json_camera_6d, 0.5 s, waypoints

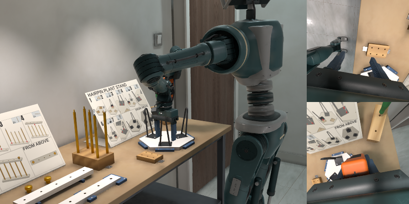R 79 -70 1999, -20 89 42, 62 -21 75, 42. L 52 144 1571, 5 97 24, -75 -12 66, 75. Base. Camera 647, -4 -97 -24
{"right": {"position": [0.079, -0.070, 1.999], "rotation": [-0.756, -0.414, 0.508, 0.623, -0.213, 0.753], "gripper": 0.042}, "left": {"position": [0.052, 0.144, 1.571], "rotation": [-0.665, 0.213, -0.716, -0.745, -0.124, 0.655], "gripper": 0.075}, "base": [0.000, 0.000, 0.000]}

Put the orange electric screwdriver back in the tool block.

{"right": {"position": [0.060, -0.124, 2.155], "rotation": [-0.428, -0.498, 0.754, 0.898, -0.144, 0.415], "gripper": 0.032}, "left": {"position": [0.052, 0.144, 1.571], "rotation": [-0.665, 0.213, -0.716, -0.745, -0.124, 0.655], "gripper": 0.075}, "base": [0.000, 0.000, 0.000]}
